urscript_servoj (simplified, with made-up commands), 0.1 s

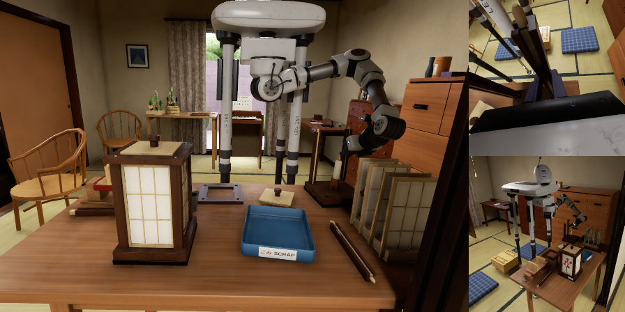R joints -101 109 120 117 69 107 -15, 322 305 148, -80 -14 -59, -16 99 -1, 19. Torso joints 682. Base. Camera 1226 -128 386, -96 1 -27, 1 100 3
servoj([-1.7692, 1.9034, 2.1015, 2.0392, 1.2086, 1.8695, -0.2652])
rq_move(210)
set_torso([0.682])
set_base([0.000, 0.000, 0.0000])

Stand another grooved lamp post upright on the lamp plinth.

servoj([-1.7640, 1.8985, 2.1086, 2.0353, 1.2104, 1.8717, -0.2679])
rq_move(253)
set_base([0.000, 0.000, 0.0001])
